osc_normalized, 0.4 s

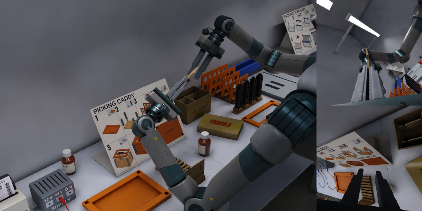R 653 -57 303, 21 55 -81, -37 -72 -59, 30. L 539 150 384, 2 -94 34, -72 -25 -65, 3. Base. Camera -241 1135 985, 60 -63 -49, -74 -67 -3

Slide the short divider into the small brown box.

[-0.315, 0.414, 0.405, 0.582, 0.425, -0.090, 0.53, -0.001, 0.000, 0.006, -0.008, -0.001, 0.000, 1.00, 0.000, 0.000, 0.000]
